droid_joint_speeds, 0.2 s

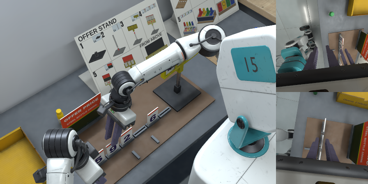R joints 111 -2 -111 76 -59 61 -17, 465 126 119, 3 28 -96, 100 -8 0, 24. L joints 123 73 -86 112 -54 109 -44, 330 295 287, -2 -24 -97, 100 -8 0, 30. Torso joints 351. Base. Camera -25 497 1146, 43 -45 -78, -73 -68 -1

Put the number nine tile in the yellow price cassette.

[-0.14, -0.02, -0.09, 0.00, -0.10, -0.13, 0.00, 0.81, 0.00, 0.00, 0.00, 0.00, 0.00, 0.00, 0.00, 0.76, 0.000, 0.000, 0.000, 0.00]
